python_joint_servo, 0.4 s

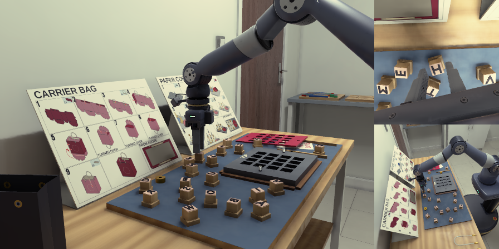R joints 4 63 52 0 65 -19, 660 -47 63, -1 0 -100, 25 -97 0, 34. Torso joints 511. Base. Camera 154 784 337, 54 -82 -20, -84 -55 -1
arm.servo_j([0.078, 1.106, 0.903, -0.003, 1.143, -0.333])
arm.gripper.move(0.034)
torso.move(0.511)
base.move(0.000, 0.000, 0.000)

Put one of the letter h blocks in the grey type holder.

arm.servo_j([0.079, 1.137, 0.905, -0.003, 1.108, -0.333])
